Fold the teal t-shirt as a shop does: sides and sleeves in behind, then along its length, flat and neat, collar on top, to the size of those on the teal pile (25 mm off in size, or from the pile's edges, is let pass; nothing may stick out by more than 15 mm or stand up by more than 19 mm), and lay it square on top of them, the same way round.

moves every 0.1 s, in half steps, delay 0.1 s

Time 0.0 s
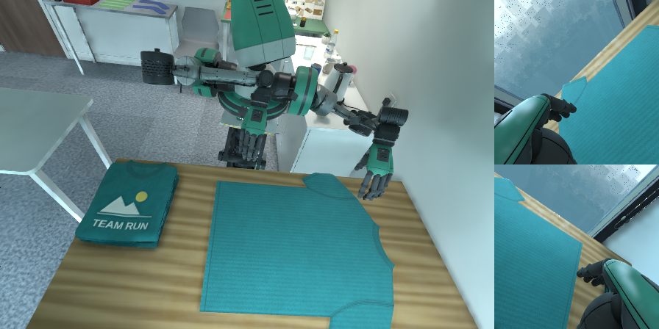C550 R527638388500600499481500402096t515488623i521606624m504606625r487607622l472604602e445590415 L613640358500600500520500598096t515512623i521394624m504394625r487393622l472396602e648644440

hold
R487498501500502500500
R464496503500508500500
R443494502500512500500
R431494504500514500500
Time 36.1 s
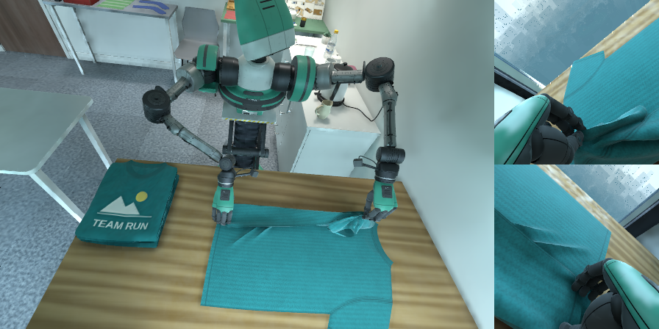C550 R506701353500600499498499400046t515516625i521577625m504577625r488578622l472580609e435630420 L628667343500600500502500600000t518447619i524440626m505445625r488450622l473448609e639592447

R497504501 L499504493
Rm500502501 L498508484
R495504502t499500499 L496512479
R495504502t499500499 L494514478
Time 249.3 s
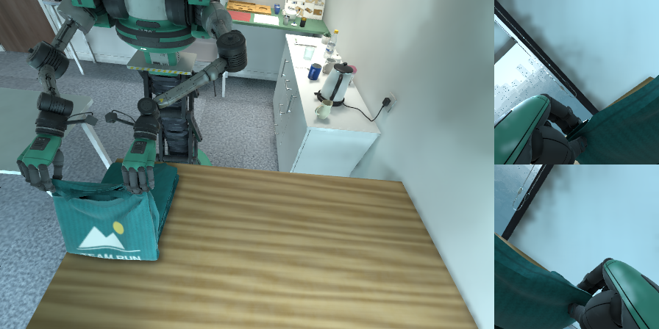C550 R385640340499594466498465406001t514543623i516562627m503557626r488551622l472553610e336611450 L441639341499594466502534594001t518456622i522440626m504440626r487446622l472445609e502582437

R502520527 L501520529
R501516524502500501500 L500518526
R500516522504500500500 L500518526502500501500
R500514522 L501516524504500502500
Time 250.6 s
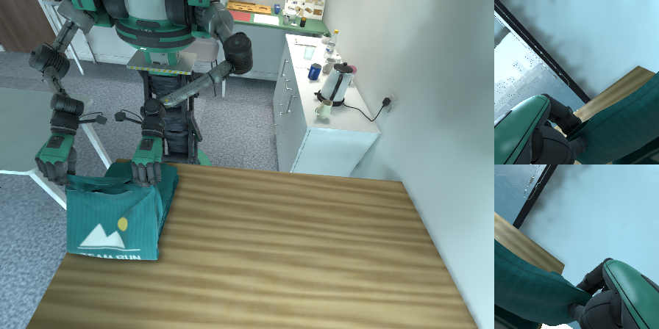C550 R385648349499595469498469405002t514543623i516562627m503557626r488551622l472553610e333615455 L441647351500595469502531595001t518456622i522440626m504440626r487446622l472445609e506584440

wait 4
R501504509 L501506509
R499512517 L501514518502500501500
R499520523 L501520524
R501522524503500499500 L500522526
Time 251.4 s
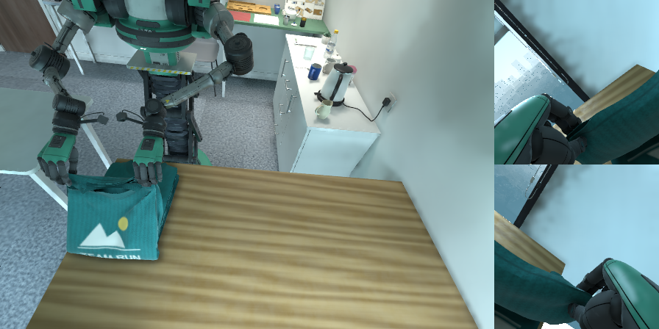C550 R385650351499595469498469405002t514543623i516562627m503557626r488551622l472553610e332617456 L441649354499595470501530595001t518456622i522440626m504440626r487446622l472445609e508585441

R502526527 L500526530
R501526529e486508514 L502530533503500499500
R500530530502500501500 L502532533
R500530530 L501534535504502500500e510512508
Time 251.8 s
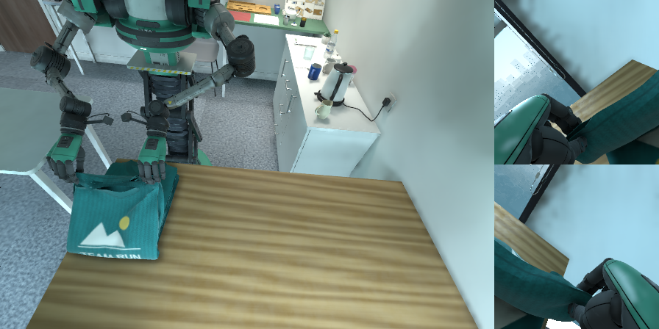C550 R386656357499595470498470405002t514543623i516562627m503557626r488551622l472553610e329619460 L441656360500596471502529596001t518456622i522440626m504440626r487446622l472445609e510589442

R500534532504500500500 L501532535e508510507
R500534530 L501534535504500502500e506510507
R500534530504500500500 L501538535e504514506
R501532529504500500500 L500536532504500500500
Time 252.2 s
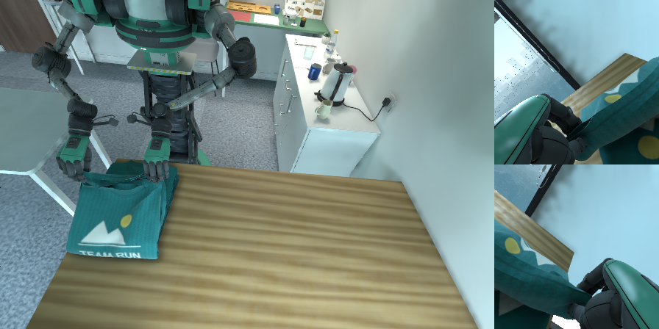C550 R386663363500596473498473404002t514543623i516562627m503557626r488551622l472553610e328621463 L441663367499596472502528596001t518456622i522440626m504440626r487446622l472445609e511591444

R501532529504502500500 L500536530
R500530526504502500500 L503534529504500500500
R501530524504500500500 L501530529504500500500
R501526520504500502500 L500528526504500500500
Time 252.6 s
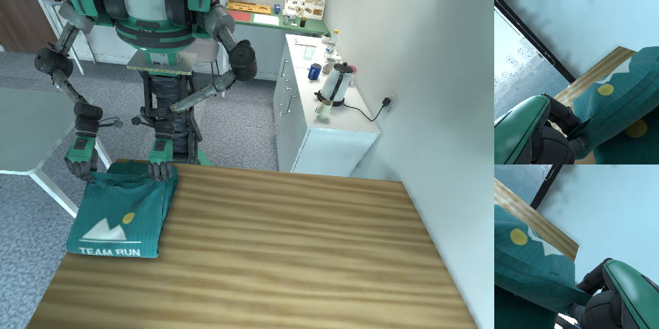C550 R386669368500597476498476403002t514543623i516562627m503557626r488551622l472553610e327623466 L441670373500597475502525597001t518456622i522440626m504440626r487446622l472445609e512594445

R501524518504500502500 L500524522504500500500r500501500
R503518514 L501520518
R501510509503500499500 L501512509502500501500m500512495
L500504504
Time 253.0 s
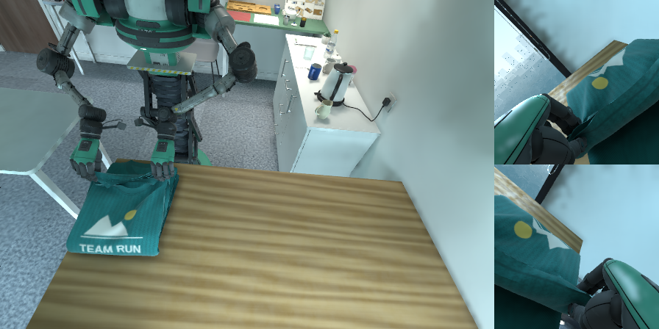C550 R386673371499597477498477403002t514543623i516562627m503557626r488551622l472553610e327624468 L442674376500597477502523597001t518456622i522440626m504440626r487447622l472445609e512596446

hold
R500500500
hold
hold
hold
L500498500
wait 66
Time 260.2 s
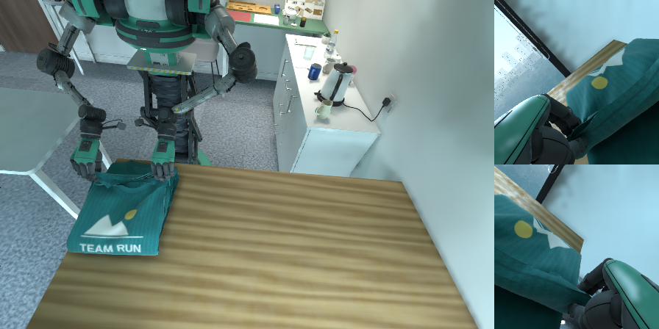C550 R386674371500597478498478403002t514543623i516562627m503557626r488551622l472553610e327624468 L441674376499597477502523597001t518456622i522440626m503440626r487447622l472445609e512596446

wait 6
R501500503504500500500 L502500501507500499500
R501502503511500500500 L502502501512500498500
R499504502515500500500 L500502500516500498500
R499504502517500501500i503474490 L499504502518500499500e493484491
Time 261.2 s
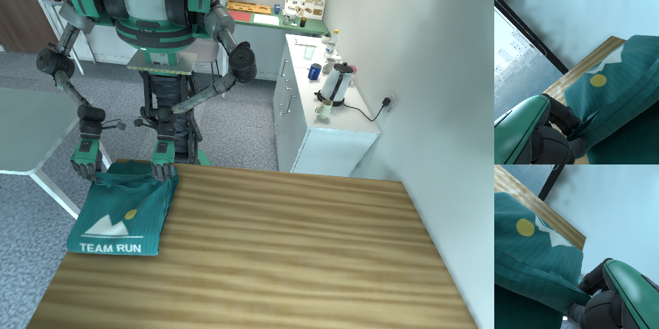C550 R386674372500599484498484401002t514543623i516562627m503557626r488551622l472553610e327624466 L442675377500599484502516599001t518456622i522440626m503440626r487447622l472445609e511595445

R499506502520500499500 L501504503520500499500t502472485
R499504502522500500500m501489495l500499500 L501506503522500500500i497522491
R499506502522500500500t502532483r500499500 L501506503522500500500
R500506504522500500500 L500506500522500500500l500501500
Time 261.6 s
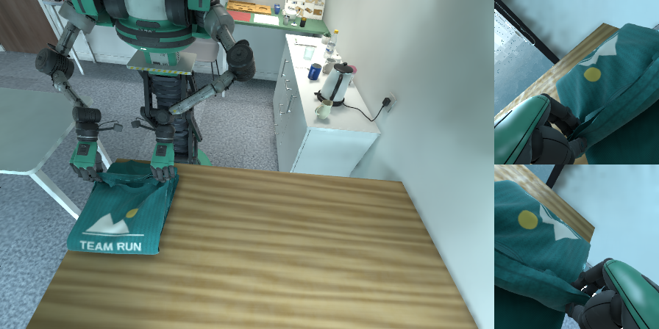C550 R386676373500600498498498400001t518542623i526560627m503557626r488551622l472552610e330622463 L441676378500600499502501600001t516456622i517439626m503441626r487447622l472445609e509593443

R498506504522500500500 L502504501520500499500
R499504502520500499500 L501504503520500499500t503471484
R501504503518500499500 L501504503518500499500r500501500
R501504503515500500500 L502504501513500499500
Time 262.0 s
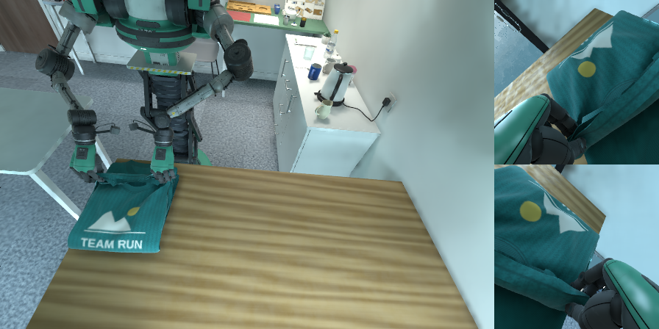C550 R386677374500599512498512401001t518542624i526560627m503557626r488550622l472552610e333621460 L441677378500599512503488599001t516457622i516440625m503442625r487448622l472446609e507592442

L502502501507500499500
hold
Lm501511495
hold
hold
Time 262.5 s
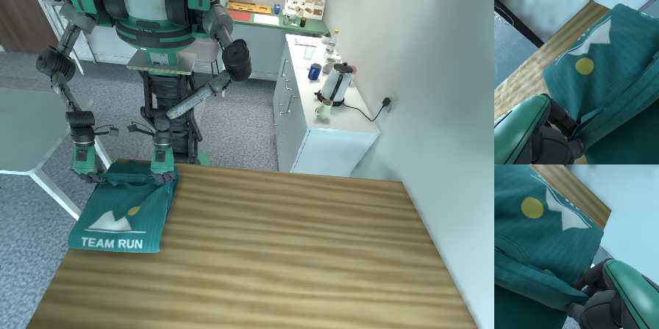C550 R386677374500599515498515401001t518542624i526560627m503557626r488550622l472552610e334620458 L442678378501599515503485599001t516457622i515440625m503442625r487448622l472446609e506592441

hold
hold
R497500501
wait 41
R500500504498500499500 L498500506498498499500
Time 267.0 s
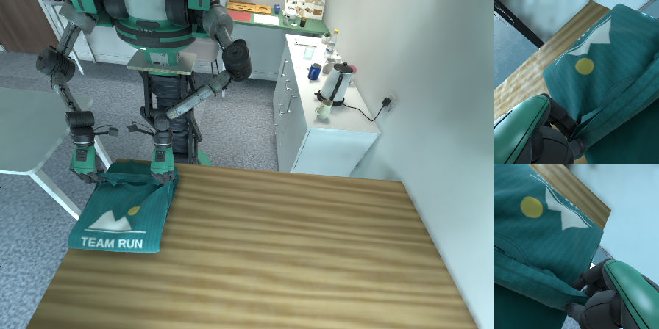C550 R386677374500599515498515401001t518542624i526560627m503557626r488550622l472552610e333620459 L442678378501599515503485599001t516457622i516440625m503442625r487448622l472446609e506592441

R498500510496500500500 L498500510496500500500
R498500514493500501500e482500512 L498502514493500501500
R498500516491500501500 L499502517493500501500e509498504
R498502516491500501500 L499504519491500501500
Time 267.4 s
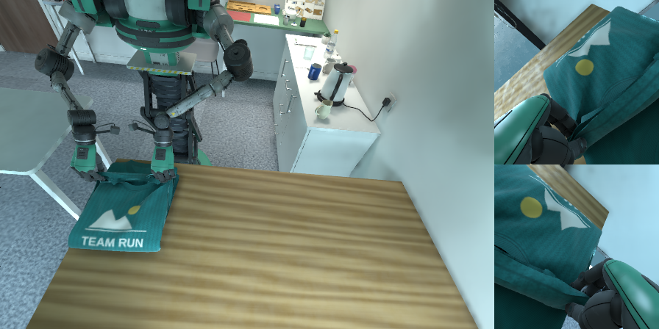C550 R386678376500599510498510401001t518542624i526560627m503557626r488550622l472552610e330621461 L441678381500599511502489599001t516457622i516440625m503442625r487448622l472446609e508592442

R499504519492500499500 L497504518491500501500
R499504519492500499500 L498506521492500499500
R498506521491498501500 L498506521492500499500
R498506521491498501500 L498506521491500501500
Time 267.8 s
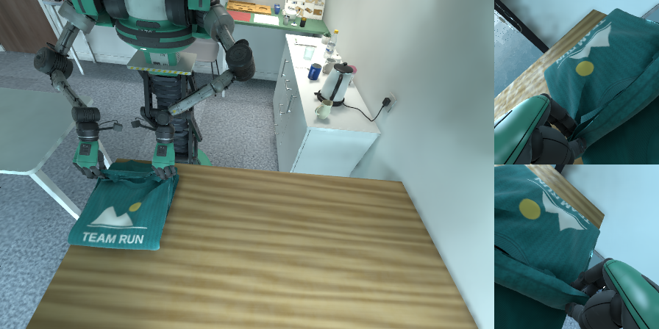C550 R385679379500600504498504400001t518542624i526560627m503557626r488550622l472552610e327622465 L441679384501600505502495600001t516457622i516439626m503442625r487448622l472446609e510593443

R496506520491500501500 L498506521491500501500
R498506521492500499500 L498506521493500501500
R499506519494500500500t502532482 L496506520494500500500
R499508519496500500500 L497506518494500500500
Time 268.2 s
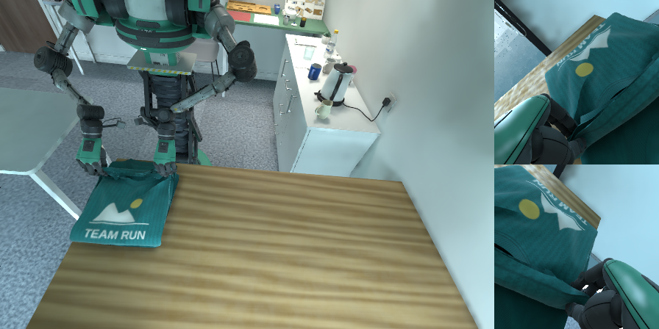C550 R385680383500600498498498400001t518543623i526560627m503557626r488550622l472552610e324623469 L441681388500600499502501600001t516456622i516440626m503442625r487448622l472446609e511595445

R499508519496500500500 L497506518494500500500
R497508518496500500500 L499508517
R498508516496500500500 L499508517497500501500e501502503
R500508515 L499508517497500501500
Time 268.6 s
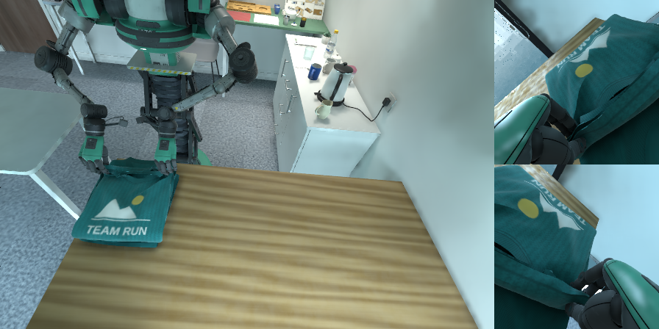C550 R384682386500600495498495400001t519542624i526560627m503556626r488550622l472552610e323624472 L440682391500600496502504600001t516456622i516439626m503442625r487448622l472446609e512596446

R499508513497498501500 L498508514496500500500
R499510513 L499508513
R498508510498500499500 L498506510
L500504506m502511495
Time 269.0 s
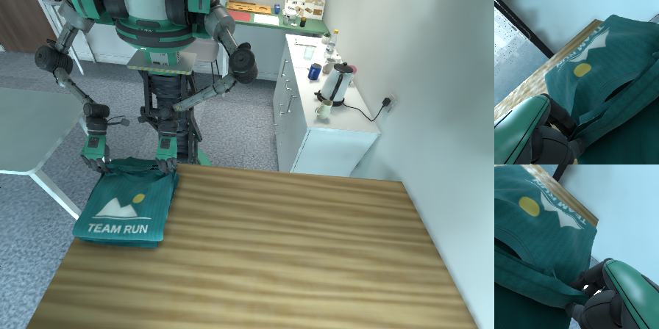C550 R384683388500600493498493400001t518542624i526560627m503556626r488550622l472552610e322624474 L440684393500600493502507600001t516457622i516439626m503442626r487448622l472446609e512597447

hold
R501502503
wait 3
R499498502 L500496500
R499494502 L500490500
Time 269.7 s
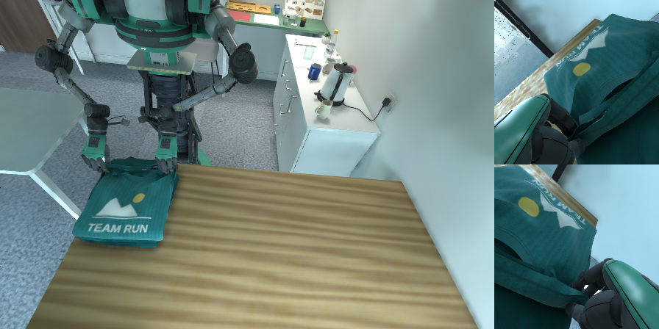C550 R384683388500600492498492400001t518542624i527560627m503556626r488550622l472552610e322625474 L440684393500600493502507600001t517457622i516440626m504442626r487448622l472446609e512597447

R499488502 L500486500
R499486502502500501500 L500486500
R500484500504500502500 L502484501503500499500
R500484500 L502484501
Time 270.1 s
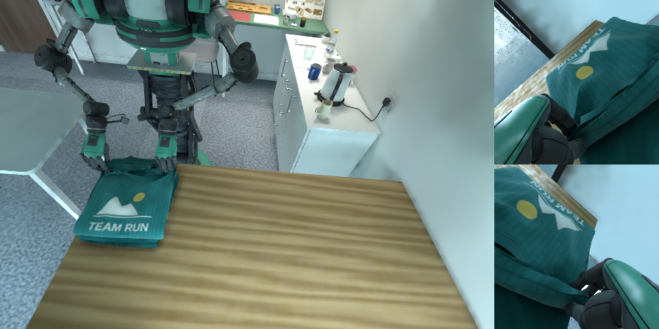C550 R384681389500600494498494400000t518543623i527560627m503556626r488550622l472552610e321624474 L440681393500600494503506600001t517456622i516440626m504442626r487448622l472446609e513596447

R500484500 L501486498
R499486502503500499500 L501488498502498501500
R498488504504500500500 L499488502504498502500
R499490508 L500488504504500500500
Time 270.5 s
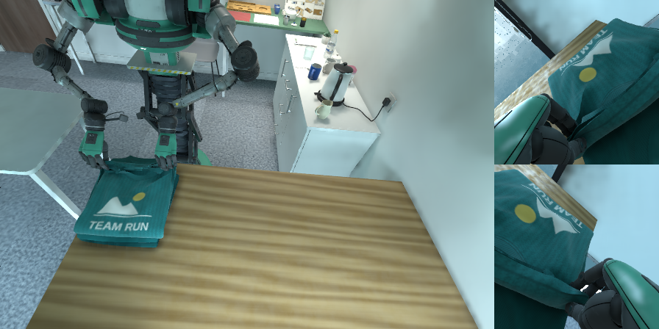C550 R384678389500600496498496400000t519543623i527560627m503556626r488550622l472552610e321623473 L440679393500600496502504600001t517456622i516440626m504442626r487448622l472446609e514595447

R499492513504500500500 L500490506504500500500
R499492517 L500492506504500500500
R501492520504500500500 L499494508
R501496520 L501494509503500499500
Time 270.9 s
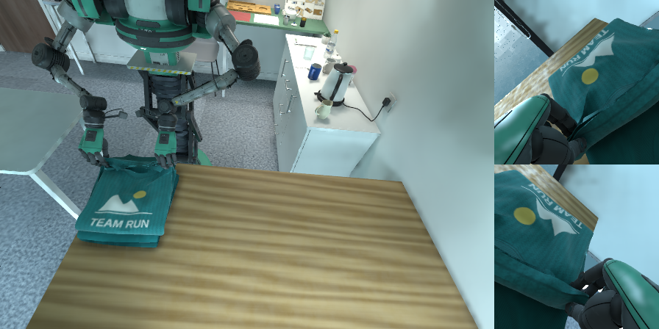C550 R384676392500600498498498400000t519543623i527560627m503556626r488550622l472552610e319623474 L440677395500600499502501600001t517456622i516440626m504442626r487448622l472446609e514594447

R501496518504500502500 L501496507503500499500
R500498515 L500498504
R501498509 L500498504502500501500
L499498502
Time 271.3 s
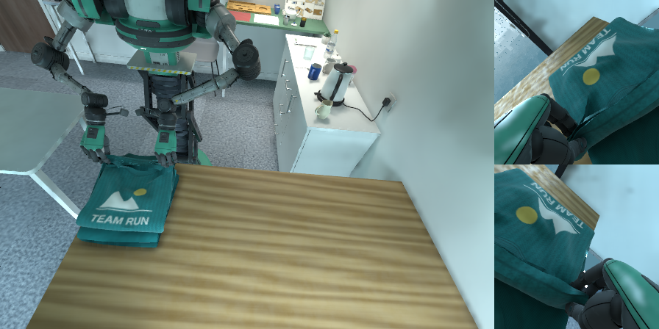C550 R384676395499600499498499400000t519543623i527560627m503556626r488550622l472552610e319623475 L440677396500600500502500600001t517456622i516440626m504442626r487448622l472446609e515594447

hold
hold
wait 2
R500494494 L500496494e498492495
R499490487498498499500e498492488 L501490487498500499500
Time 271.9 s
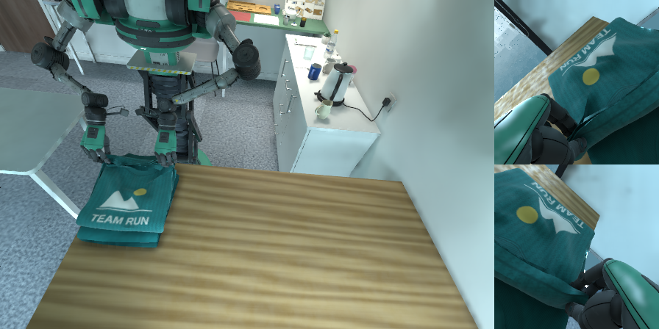C550 R384676395499600500498500400000t519543623i527560627m503556626r488550622l472552610e319623475 L440676396500600500502500600001t517456622i516440626m504442626r487448622l472446609e515593447

R499488480 L499486482
R498486478498498499500 L498486480497498501500
R499484476498500499500 L498484478496498500500
R499482476496500500500 L499482480
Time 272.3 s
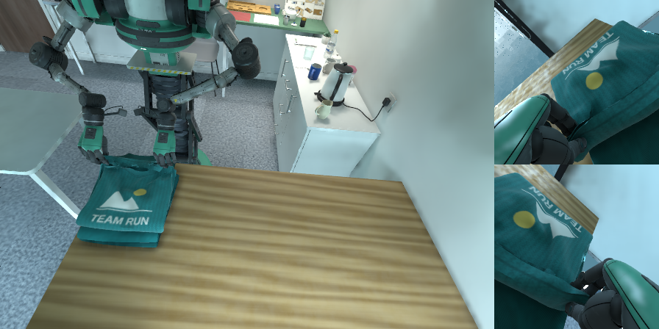C550 R384673391500600498499498400000t519543623i527560627m503556626r488550622l472552610e319621472 L440674392500600499501501600000t517456622i516440626m504442626r487448622l472446609e514592446

R499480476496498500500 L499480480496500500500
R499480476496498500500 L498480480496498500500
R499478476 L499478480
R498478478496498498500 L499476482498498499500
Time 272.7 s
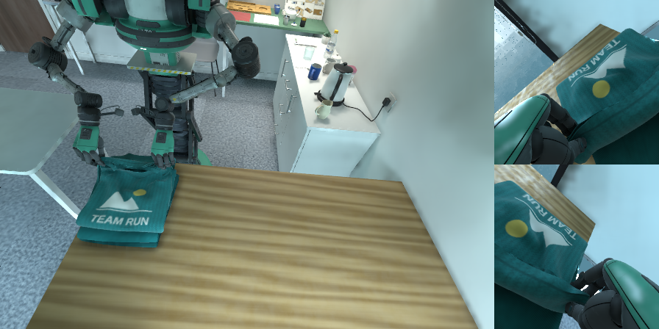C550 R384670386500600496500496400000t519543623i527560627m503556626r488550622l472552610e320620470 L439670388500600496501504600000t517456622i516440626m504442626r487448622l472446609e513590445

R498476480 L500474485496498498500
R499474482497498501500 L497474486
R500472485497498501500 L497474490497498501500
R501472487 L499472493e502482496
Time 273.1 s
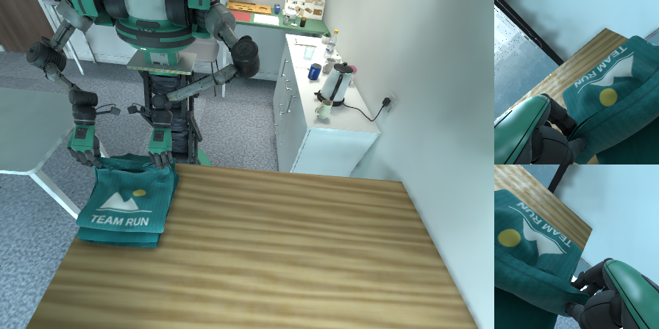C550 R384665381500600494501494400000t519543623i527560627m503556626r488550622l472552610e321619468 L439665384501600494500506600000t517456622i516440626m504442626r487448622l472446609e513589445

R499474491498498499500 L500472496498498499500
R500472494 L499470497498496499500
R500470496500496500500 L498470504500496500500
R499468497 L500468506500496500500
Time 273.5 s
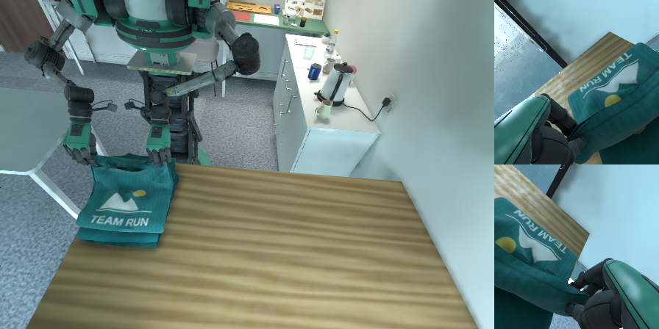C550 R384659380500600493502493400000t519543623i527560627m503556626r488550622l472552610e320618466 L439659384501600493498507600000t517456622i516440626m504442626r487448622l472446609e514586444

R499468502500496500500 L499470508500496500500
R498470504500496500500 L498470510
R500472504 L500472511500498500500
R500474504500498500500 L500474511500498500500
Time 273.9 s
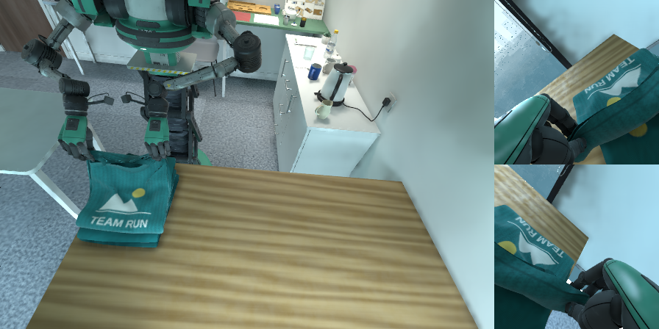C550 R384653380500600493505493400000t519543623i527560627m503556626r488550622l472552610e319616466 L439653385501600493496507600000t517456622i516440626m504442626r487448622l472446609e515584445

R501478509e490488498 L499480513
R499482513 L498482514
R499486517 L499486519
R498488521 L500488522
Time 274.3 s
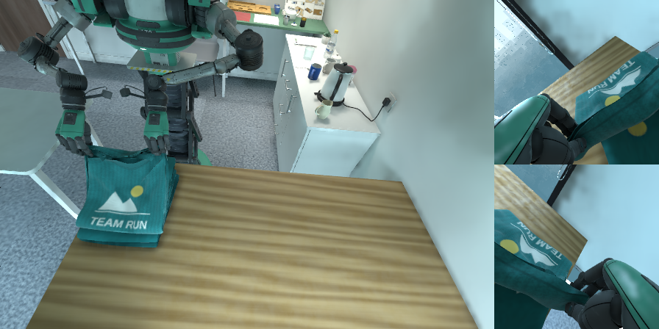C550 R384649382500600493506493400000t519543623i527560627m503556626r488550622l472552610e317614466 L439649388501600493495507600000t517456622i516440626m504442626r487448622l472446609e516582445

R500492522 L500490522
R499494519 L499492517e504490502
R500496511 L500496511
hold
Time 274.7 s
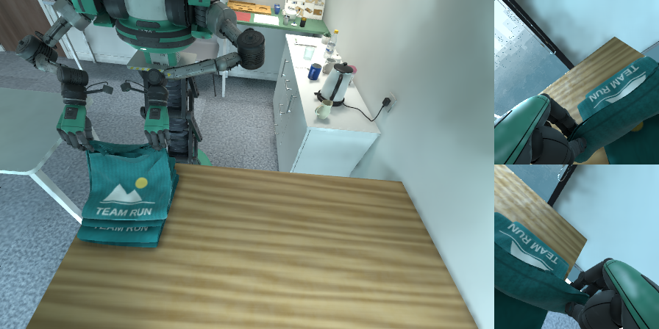C550 R383648386500600493506493400000t519543623i527560627m503556626r488550622l472552610e315613468 L439648392501600493495507600000t517456622i516440626m504442626r487448622l472446609e517581446

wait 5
R500498500
hold
hold
hold
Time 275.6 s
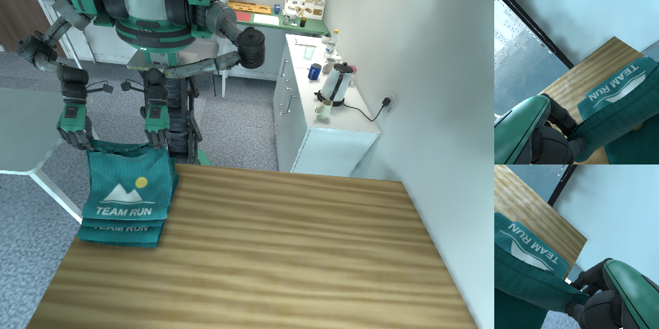C550 R384647386500600493506493400000t519543623i527560627m503556626r488550622l472552610e316613467 L439648392501600493495507600000t517456622i516440626m504442626r487448622l472446609e517581446

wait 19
R497498501 L496498500
R494496500 L494498500
R490496498 L490496498
R487496499 L490496498
R487498499 L487496499
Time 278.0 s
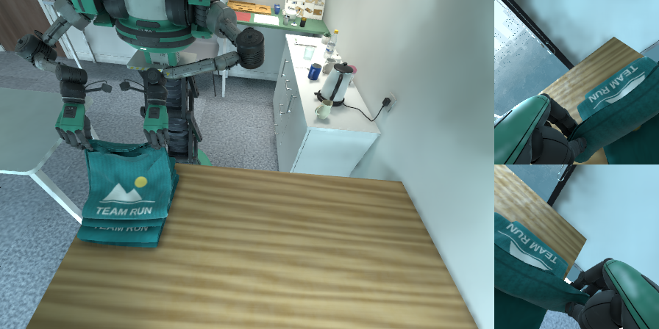C550 R382647385500600493506493400000t519543623i527560627m503556626r488550622l472552610e315613468 L437647392501600493495507600000t517456622i516440626m504442626r487448622l472446609e516581445

R487498499 L487498499
R486496498 L487498499
R487496499 L488498497
R490496498 L490496498
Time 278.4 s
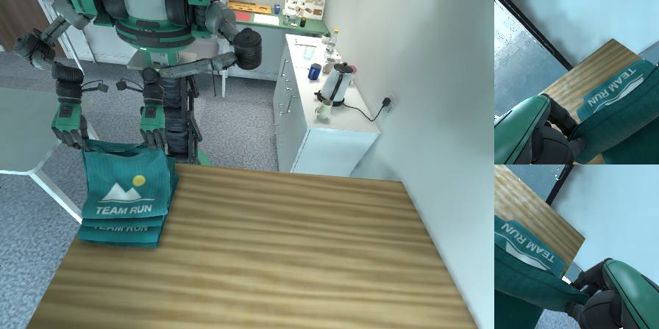C550 R379646385500600493506493400000t519543623i527560627m503556626r488550622l472552610e313612469 L435647391501600493495507600000t517456622i516440626m504442626r487448622l472446609e513581443

R492498499 L491498501
L496498500
hold
L500498500
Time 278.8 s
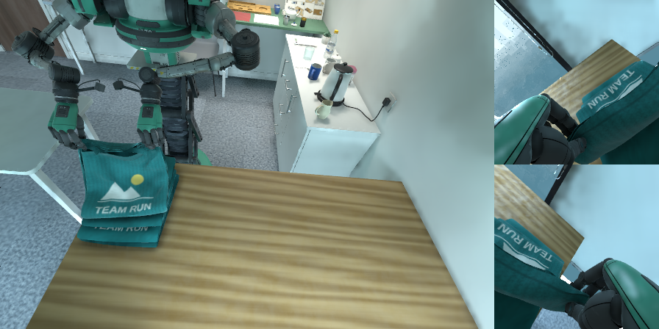C550 R378646385500600493506493400000t519543623i527560627m503556626r488550622l472552610e313612469 L433647391501600493495507600000t517456622i516440626m504442626r487448622l472446609e512582443

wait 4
R501492492 L501492492
R504486484 L505486483
R505480476498500499500 L505480476498500499500
R506478474 L507478473
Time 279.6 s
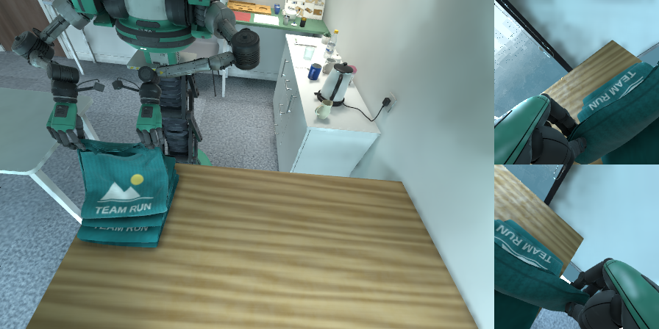C550 R379645383500600493506493400000t519543623i527560627m503556626r488550622l472552610e314611467 L434645389501600493495507600000t517456622i516440626m504442626r487448622l472446609e513581443

R507476473497500501500 L506476470497500501500
R508474471496500500500 L507474468497498501500
R508474469 L507472466496498500500e499482497
R507472466 L508470464
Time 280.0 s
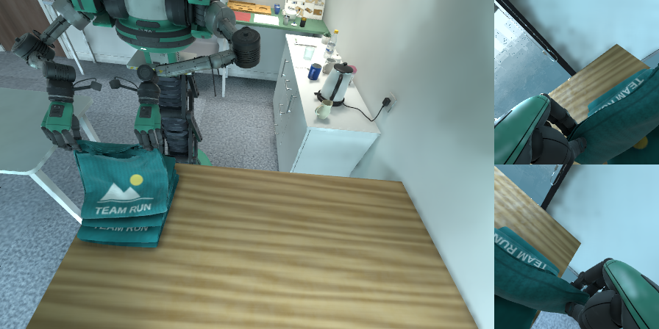C550 R380640377500600490506490401000t519543623i527560627m503556626r488550622l472552610e317611463 L435640383501600491494509599000t517456622i516440626m504442626r487448622l472446609e512578442

R508470464497500501500 L509470463496500498500
R507468462496500500500 L508466460496500498500
R507468462 L508466460496500500500
R509468463496500498500 L508466460496500500500
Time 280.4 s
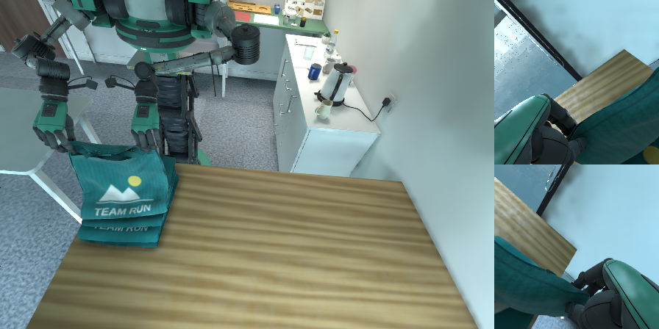C550 R382634369500599489506489401000t519543623i527560627m503556626r488550622l472552610e322609458 L437634375501599489494511599000t517456622i516440626m504442626r487448622l472446609e512576442

R507464462494500500500 L509464458
R507462462 L507462457496500498500
R507464462496500500500 L507460457496500500500
R507464462 L507460457496500500500
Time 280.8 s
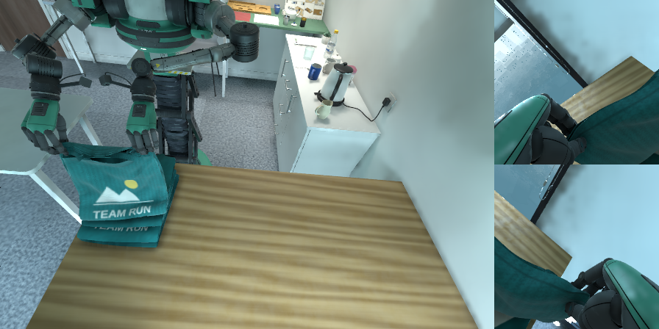C550 R383627361500599486506486401000t519543623i527560627m503556626r488550622l472552610e326606452 L438627366501599487494513599000t517456622i516439626m504442626r487448622l472446609e510574441

R507464462496500500500 L509462458496500500500e488482493
R507464462496500500500e519476475 L508464460496500498500e488480493
R506468464496500498500 L507466462496500498500
R505466461496500498500 L504464458496500500500
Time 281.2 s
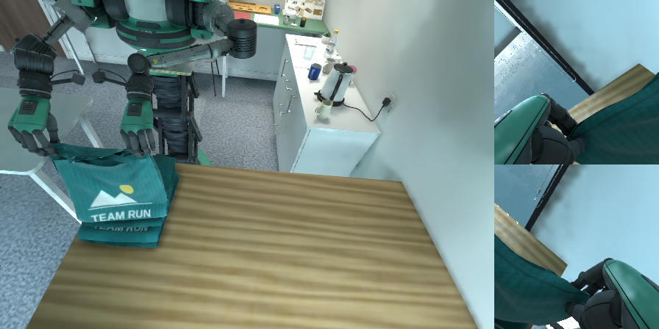C550 R385620353500599484506484401000t519543623i527560627m503556626r488550622l472552610e331602447 L440619357501599485495515599000t517456622i516439626m504442626r487448622l472446609e507570439

R504478463496500500500 L503474460
R504478463 L503476460
R502480464 L503476460496500498500
R502482464498500499500 L505480461
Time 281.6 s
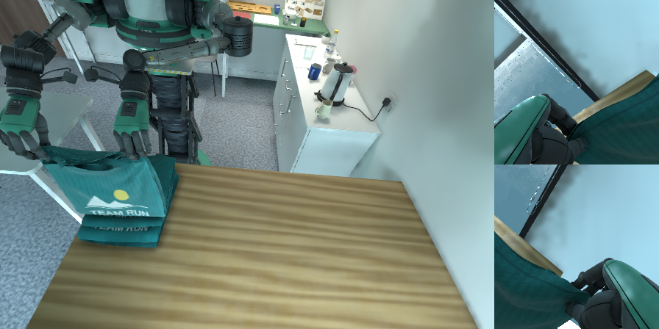C550 R386615345501598482506482402000t519543623i527560627m503556626r488550622l472552610e336598443 L440614349501599483495517598000t517456622i516439626m504442626r487448622l472446609e503569438

R501484466 L502482464
R502486468 L503484467497500501500
R502488473497500501500 L501488470
R501490477 L502490475
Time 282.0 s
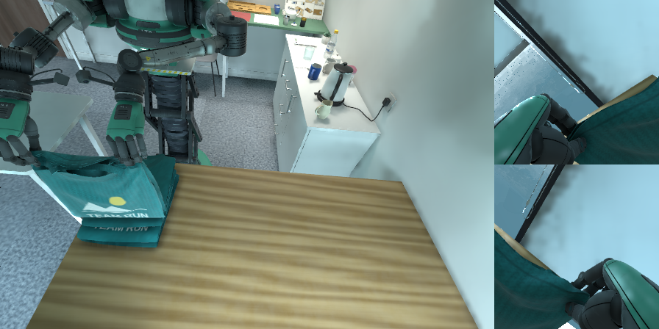C550 R386612338501598482506482402000t519543623i527560627m503556626r488550622l472552610e341595440 L441611341501598482495518598000t517456622i516439626m504442626r487448622l472446609e499569436

R502494486
L502496496
R499498502498500499500
hold
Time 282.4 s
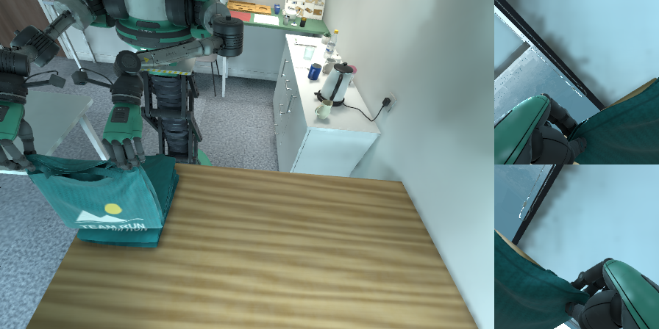C550 R386611335501598481506481402000t519543623i527560627m503556626r488550622l472552610e342594439 L441610339501598482495518598000t517456622i516439626m504442626r487448622l472446609e497569435

hold
hold
hold
R496508494 L496508494
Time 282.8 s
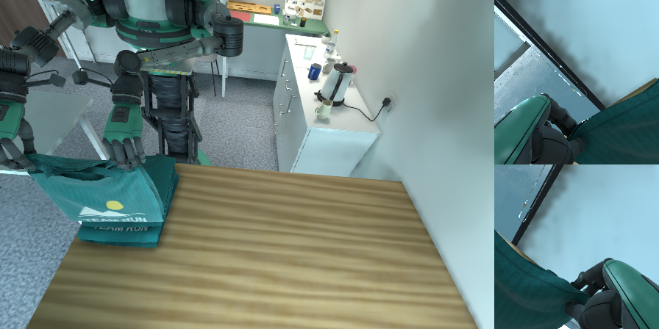C550 R386611336501598480506480402000t519543623i527560627m503556626r488550622l472552610e342594439 L441610339501598481495519598000t517456622i516439626m504442626r487448622l472446609e498569435

R494518489 L494518489e483500493
R493526486 L490528487
R491530490 L491528490
R494532498 L494534498
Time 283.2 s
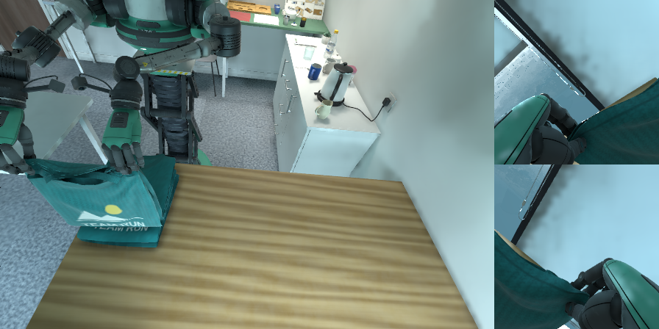C550 R385615333501598481506480402000t519543623i527560627m503556626r488550622l472552610e343595439 L440614337501598482495519598000t517456622i516439626m504442626r487448622l472446609e494570434

R496534505 L498536506
R500536515 L499536517
R499536523 L499538528
R499532530 L498534536
